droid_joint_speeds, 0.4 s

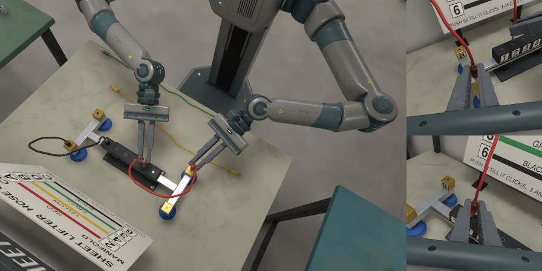R joints 87 22 -91 96 35 -51 64, 804 53 163, 76 42 -51, 49 -87 2, 12. L joints 89 53 -94 119 34 -52 67, 738 195 162, 81 -28 -51, -34 -94 -2, 12. Torso joints 712. Base. Camera 962 258 949, -38 -11 -92, -51 85 11

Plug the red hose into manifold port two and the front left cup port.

[-0.03, 0.00, 0.01, 0.00, -0.05, 0.00, 0.03, 1.00, -0.03, 0.00, -0.03, 0.01, -0.10, 0.02, 0.09, 1.00, 0.005, 0.000, 0.000, 0.000]
